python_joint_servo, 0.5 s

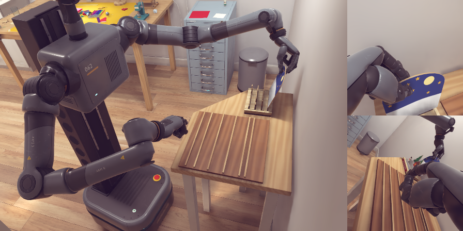R joints 19 50 -20 113 -91 61 131, 459 -58 117, 18 27 -95, 15 94 30, 0, tips 35 77 94, 30 110 121, 6 40 65, -13 37 59. L joints 46 52 -8 64 74 -78 23, 705 397 172, -5 -60 -80, -97 -15 17, 0, tips 17 -41 123, 24 -55 125, 6 -53 123, -14 -42 56. Torso joints 573. Base. Camera 836 -617 805, -43 62 -65, 87 48 -11
right.servo_j([0.328, 0.864, -0.350, 1.975, -1.592, 1.071, 2.288])
right.gripper.move(0.000)
right.move_thumb(0.035, 0.077, 0.094)
right.move_index(0.030, 0.110, 0.121)
right.move_middle(0.006, 0.040, 0.065)
right.move_ring(-0.013, 0.037, 0.059)
left.servo_j([0.808, 0.900, -0.132, 1.112, 1.299, -1.355, 0.407])
left.gripper.move(0.000)
left.move_thumb(0.017, -0.041, 0.123)
left.move_index(0.024, -0.055, 0.125)
left.move_middle(0.006, -0.053, 0.123)
left.move_ring(-0.014, -0.042, 0.056)
torso.move(0.573)
base.move(0.000, 0.000, 0.000)

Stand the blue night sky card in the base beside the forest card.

right.move_thumb(0.036, 0.077, 0.094)
right.move_index(0.030, 0.109, 0.121)
right.move_middle(0.006, 0.041, 0.065)
left.servo_j([0.793, 0.906, -0.125, 1.110, 1.301, -1.349, 0.386])
left.move_thumb(0.020, -0.064, 0.112)
left.move_index(0.023, -0.042, 0.119)
left.move_middle(0.006, -0.044, 0.118)
left.move_ring(-0.013, -0.042, 0.056)
